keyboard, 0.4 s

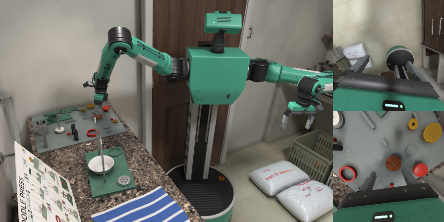R -382 740 1357, -17 99 0, -2 0 100, 75. L 640 625 1045, 0 100 0, -100 0 -7, 110. Base. Camera 814, 2 47 88, 100 -3 0

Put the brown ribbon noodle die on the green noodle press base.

R> a15 w21 q1
